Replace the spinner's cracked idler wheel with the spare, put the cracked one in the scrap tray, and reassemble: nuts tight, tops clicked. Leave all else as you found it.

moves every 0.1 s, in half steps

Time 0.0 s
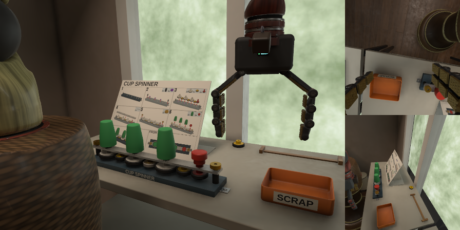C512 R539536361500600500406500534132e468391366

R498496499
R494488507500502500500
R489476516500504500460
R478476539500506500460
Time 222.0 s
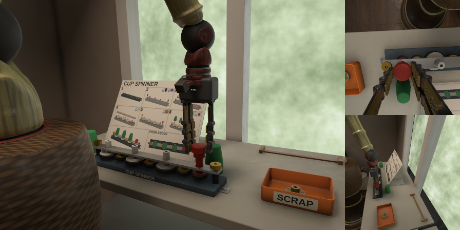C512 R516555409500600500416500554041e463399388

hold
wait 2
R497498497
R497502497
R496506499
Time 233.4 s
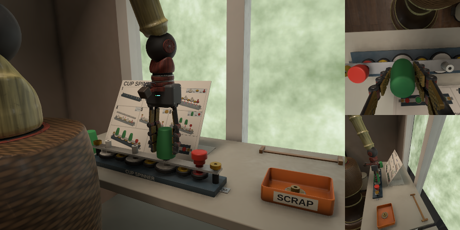C512 R493560423500600500416500554053e454398397

R498496499
hold
R498498499
hold
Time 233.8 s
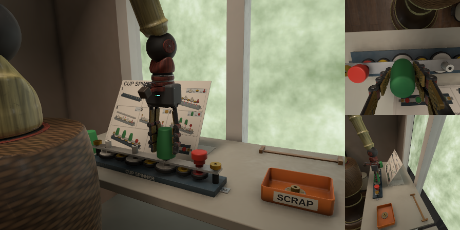C512 R493560423500600500416500554053e454398397

hold
hold
R495506496
R493516494
R493522494
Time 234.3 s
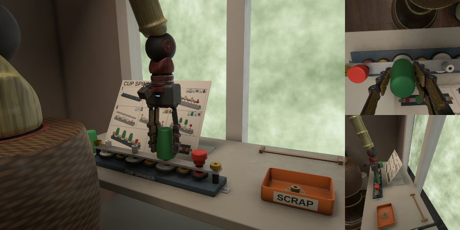C512 R493560423501600501416500554053e454398397

R492526493
R492526493
hold
hold
R495512496
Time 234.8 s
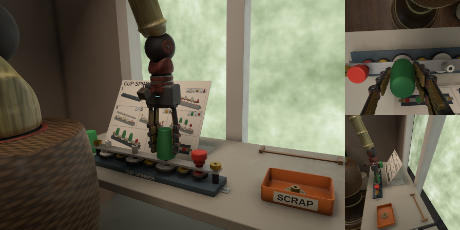C512 R493560423501600501416501554053e454398397

R497500497499500502514
R499496498
hold
hold
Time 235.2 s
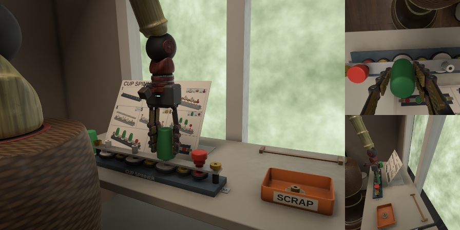C512 R493560423500600500416500554055e454398397

hold
hold
hold
hold
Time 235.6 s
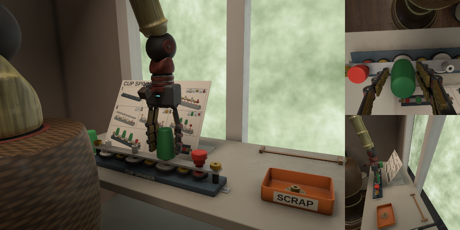C512 R493560423500600500416500554068e454398397

R498476499
R498450499
R498420499
R496404501
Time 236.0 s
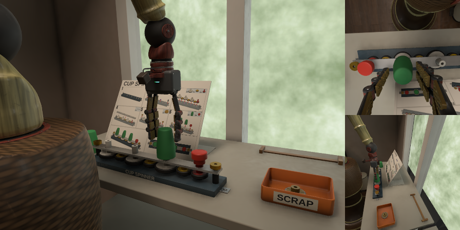C512 R493548423501600501416500554068e447393392

R478406510
R456424522
R430458538
R412484549
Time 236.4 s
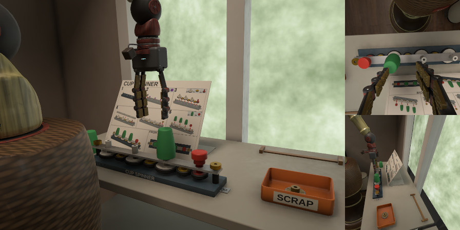C512 R482535429501600500416501554068e433385386

R403498553
R402498550
R402498550
R402498550
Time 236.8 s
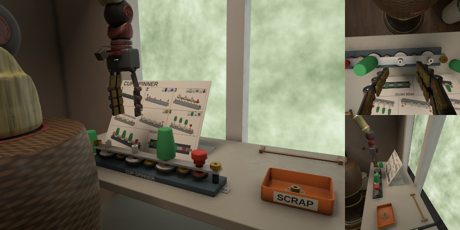C512 R461535440502600500416502554068e425384387

R402500550
R404500551501500504500
R404498551
R403498553
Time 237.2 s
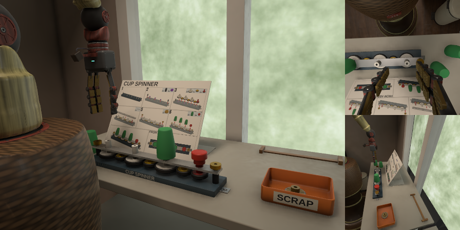C512 R441535451501600499416502554068e420384390

R402498550
R402500548
R404498551
R404498551
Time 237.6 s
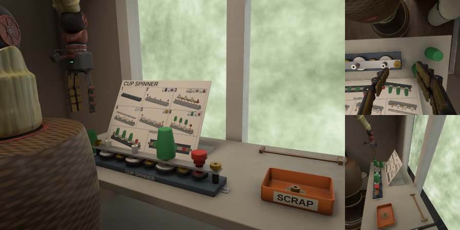C512 R420535463501600499416502554068e415385396

R404500551
R404504549
R409518546
R417538542
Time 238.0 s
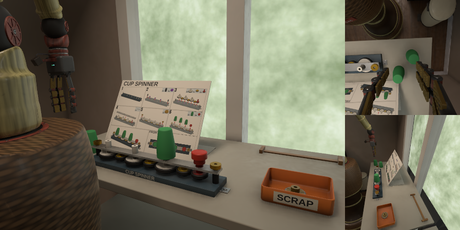C512 R400538473501600499416501554068e409388406

R439566530
R461584518
R481576507
R494554500
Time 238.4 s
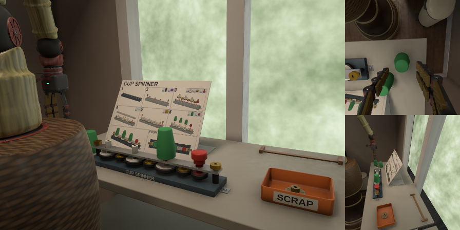C512 R393554478501600499416501554068e403397420

R501528496
R501508496
hold
hold
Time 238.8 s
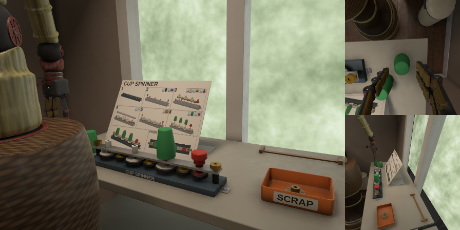C512 R393556477500600500416500554068e403399423

hold
hold
R503498497
hold
R503496497
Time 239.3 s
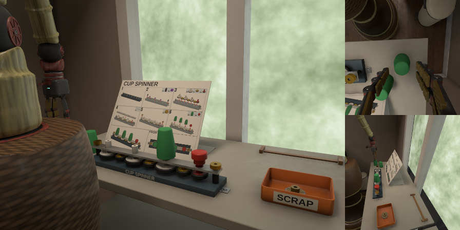C512 R393557477500600500416500554068e403399423

hold
hold
hold
R501514496
R503534497
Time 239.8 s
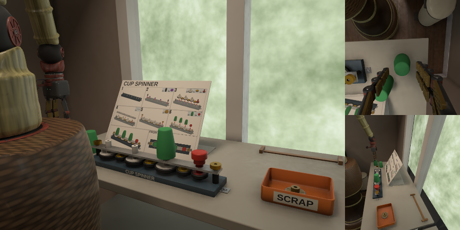C512 R393559477500600500416500554068e403400424

R504556495
R502568499
R502562494
R501546496
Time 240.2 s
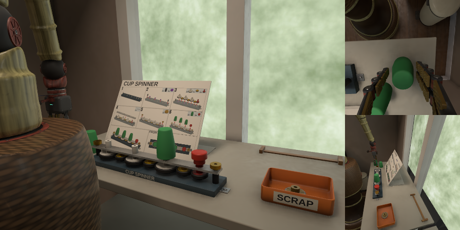C512 R394573477500600499416500554068e402408433

R501528496
R501516496
R501506498
hold
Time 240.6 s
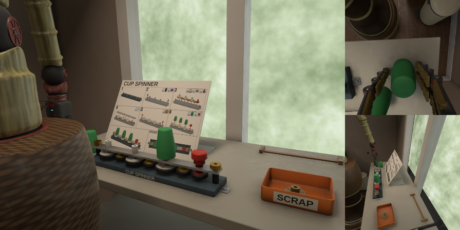C512 R394577477500600500416500554068e401412436

hold
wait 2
R502496499500500500476
hold
R501496498
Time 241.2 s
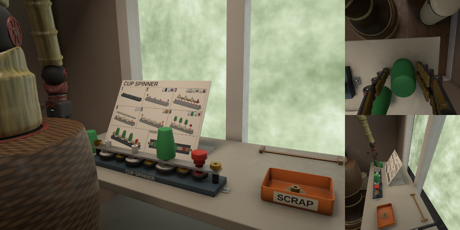C512 R394577477500600500416500554068e401412436

hold
hold
hold
hold
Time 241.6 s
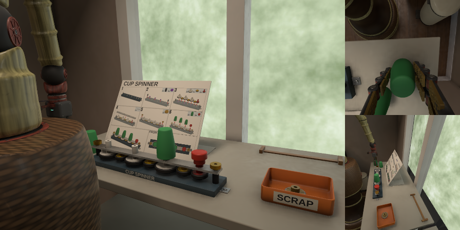C512 R394576477500600500416500554055e401412436

hold
hold
hold
hold
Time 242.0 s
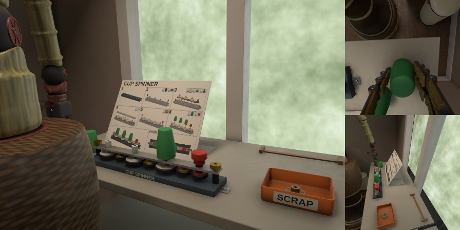C512 R394576477500600500416500554054e401412436

hold
R501494498
R501474498
R501448498
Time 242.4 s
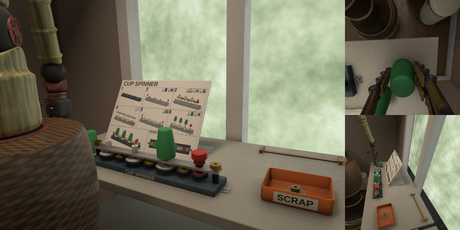C512 R393573477500600500416500554053e401410435

R501418498
R506400495
R522400488
R542416477
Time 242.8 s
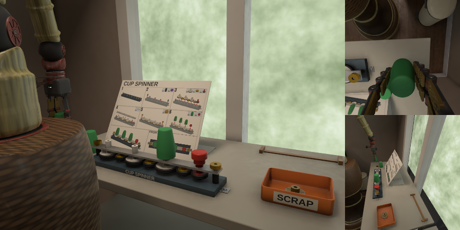C512 R396554475500600500416499554053e404398421

R569450464
R591482454
R601496449
R601498447
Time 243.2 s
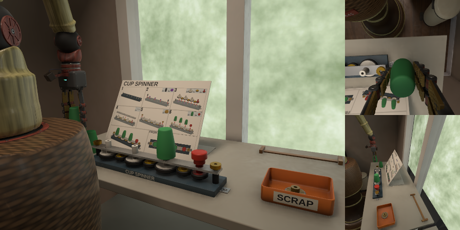C512 R415550466499600500416499554053e413392412

R599498446
R599498446
R599498446
R599498446
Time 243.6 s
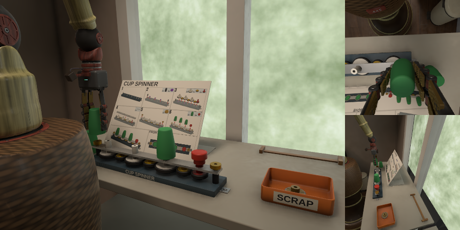C512 R436550455499600500416499554053e422391405

R601498447
R601498447
R602498445
R597502447
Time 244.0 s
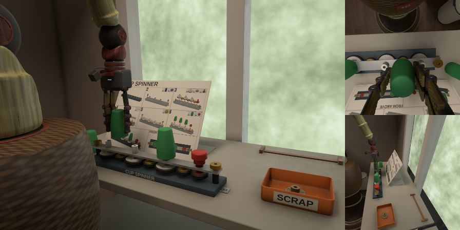C512 R458550444498600500416498554053e430390400

R580514457
R557526469
R530526484
R509522492
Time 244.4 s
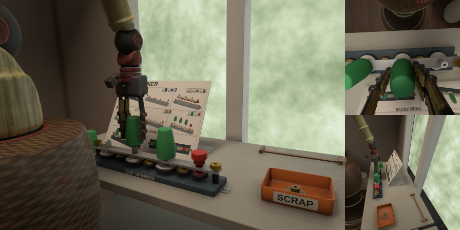C512 R468555439499600500416500554053e438393401

hold
hold
hold
hold
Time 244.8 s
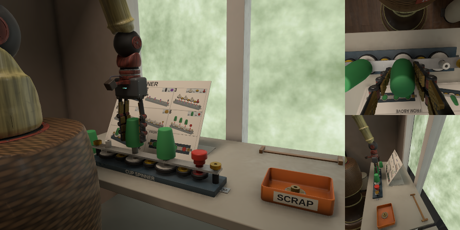C512 R468556439500600500416500554053e439394402

R500498500
R500500500
R498500499
R499502498
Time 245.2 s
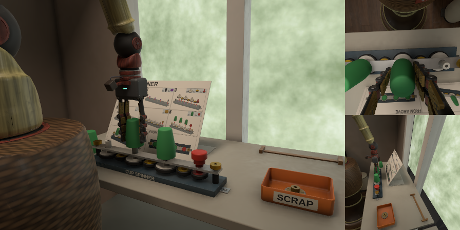C512 R468556439500600500416500554053e439394403

R499506498
R499508498
R501506498
R501506498
